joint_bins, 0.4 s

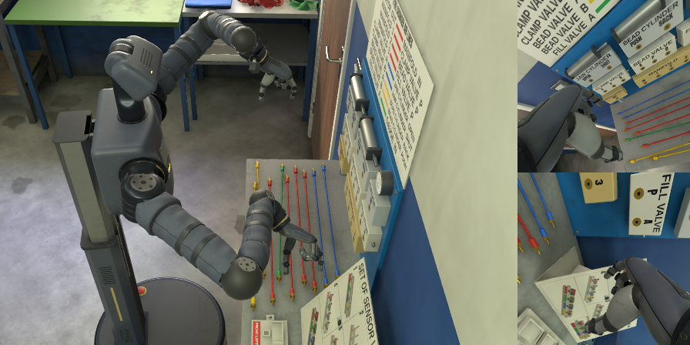R joints 81 52 -101 126 26 -107 58, 481 -310 1007, -1 -71 -71, 100 -1 0, 57, tips 15 -4 124, 15 92 125, 6 44 74, -10 40 67, -22 39 60. L joints 114 44 -78 117 83 -99 69, 474 146 1272, 0 4 -100, -100 1 0, 57, tips 15 4 124, 15 -92 125, 6 -44 75, -10 -40 66, -22 -39 60. Torso joints 759. Base. Camera 213 -1158 2197, 11 72 -68, 99 -14 1

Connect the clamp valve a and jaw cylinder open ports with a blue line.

117 107 128 96 125 137 135 79 129 141 114 129 116 116 128 128 128 128 128 128 128 128 128 103 129 94 130 77 144 110 80 129 115 114 129 140 116 128 128 128 128 128 128 128 128 128 129 128 128 128
